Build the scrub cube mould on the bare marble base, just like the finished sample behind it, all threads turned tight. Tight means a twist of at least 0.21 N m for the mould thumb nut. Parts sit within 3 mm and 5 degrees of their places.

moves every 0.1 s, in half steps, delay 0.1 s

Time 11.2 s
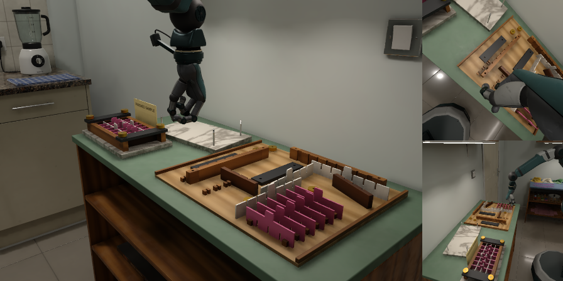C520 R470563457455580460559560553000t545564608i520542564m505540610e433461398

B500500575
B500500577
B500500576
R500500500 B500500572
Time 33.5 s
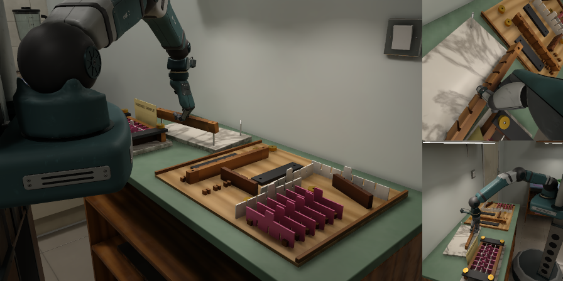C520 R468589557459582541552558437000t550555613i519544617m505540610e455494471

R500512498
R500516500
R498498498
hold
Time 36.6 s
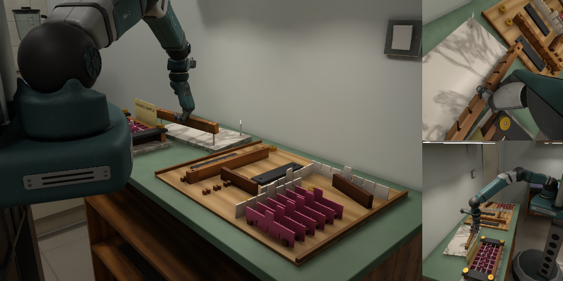C520 R468590557459581542552558438000t551555613i519544617m505540610e455493471

R498502496
R500502496
R500504496500500500500
R500506496
hold
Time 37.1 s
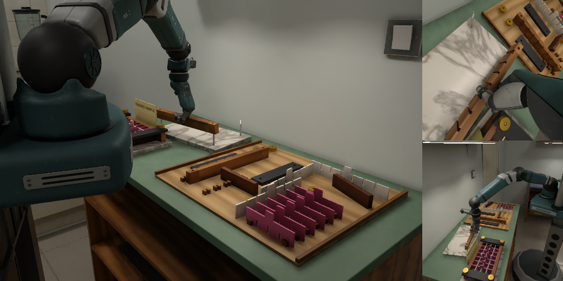C520 R468590557459581542553558438000t551555613i520543616m505540610e455493471

R498506496
R496508496
hold
R500498500500500500500
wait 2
R500500498
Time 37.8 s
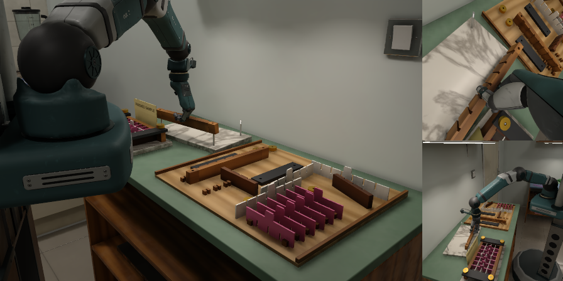C520 R468590557459581542553558438000t551555613i520544617m505540610e455493471

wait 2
R500492498
R500482498
R500474498
R500476500
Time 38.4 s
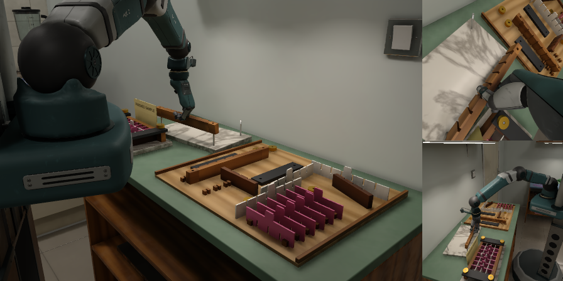C520 R468587556459581542553558438000t550556612i519544617m505540610e455491470

R498484502
hold
hold
hold
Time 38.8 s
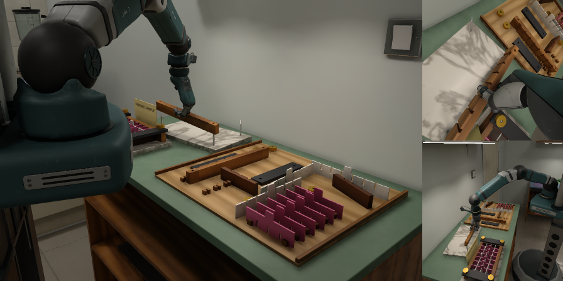C520 R468585556459581542552558438000t550557612i519545617m505540610e455490470

hold
R498492502
R498488502
R496484502
R496484502
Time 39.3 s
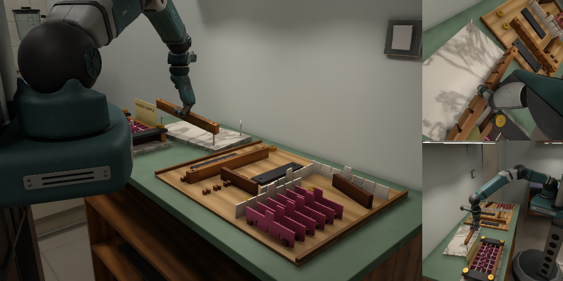C520 R469584556459581542552558438000t550558612i519546617m505540610e455490470

R496488502
R496494502
R496500502
R496504502
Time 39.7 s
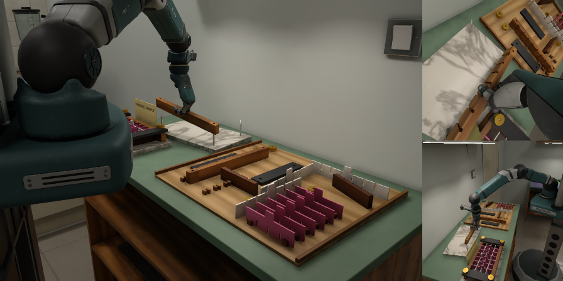C520 R468584556459581542552558438000t550559611i519547618m505540610e455489470

R496508502
R498510502
R498510502
R498510500
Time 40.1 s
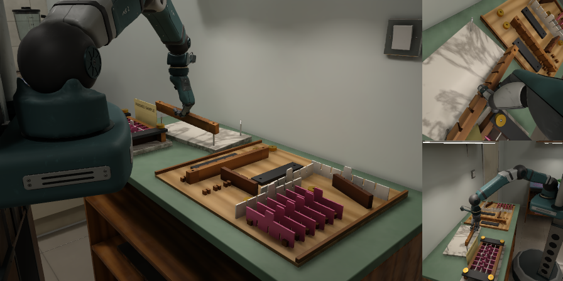C520 R468586556459581542553558438000t550558612i519546618m505540610e455491470

R500512500
R500512500
R500510500
R500512498
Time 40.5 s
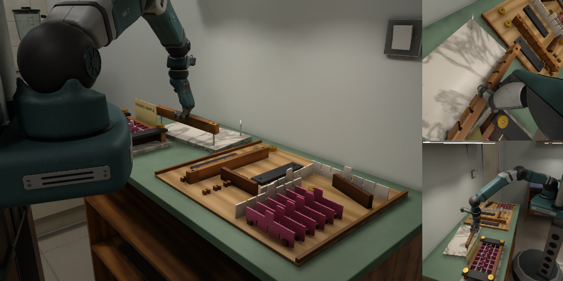C520 R468588556459581542553558438000t550557612i519545618m505540610e455492470

R500516500
R500500500
R500498500
hold
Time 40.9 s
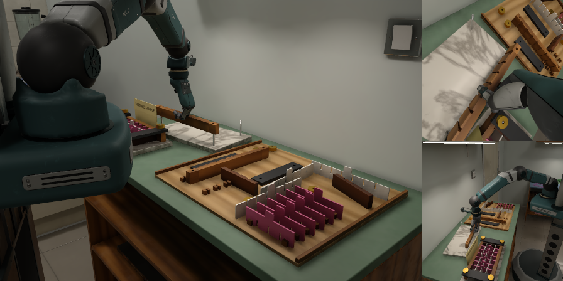C520 R468588557459581542553558438000t550557612i519545617m505540610e455492470

hold
hold
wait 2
R502496498500502500500
R502496498500504500500
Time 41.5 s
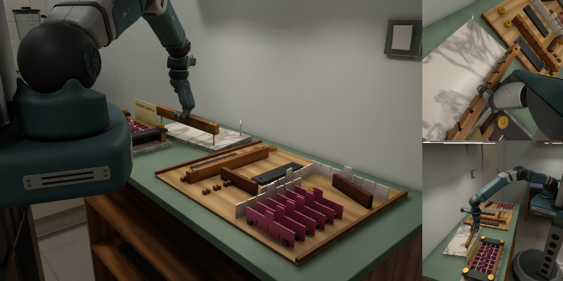C520 R468588556459581542553558438000t550557612i519545617m505540610e455492470

R502500498
R500504500
R502504500
R502502500
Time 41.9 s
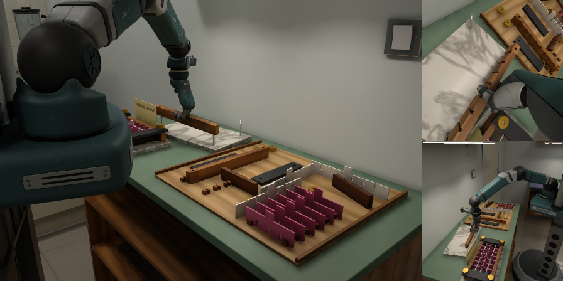C520 R468588557460581542552558437000t550556612i519545617m505540610e455492471

R502504498
R500504498
R498504496
hold
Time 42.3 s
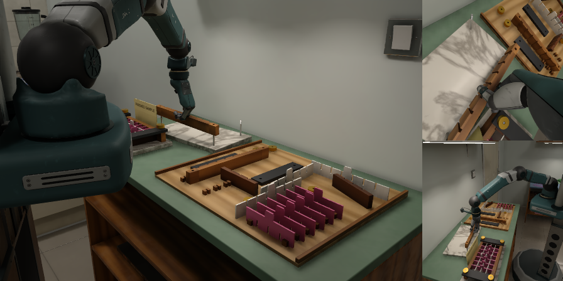C520 R468588557460581543552558438000t550556612i519544617m505540610e455492471

R498506498
R498508500
R498510500
R500514500
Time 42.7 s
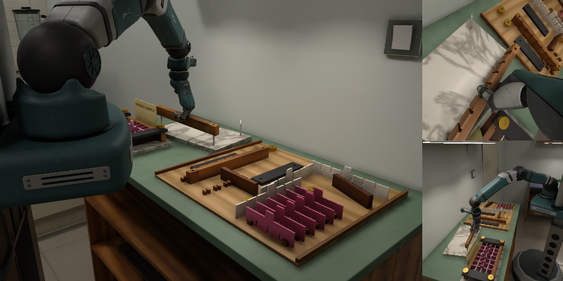C520 R468589557460581543552558438000t550556612i519544617m505540610e455492471

R500500500500500500500
R498496500
hold
hold
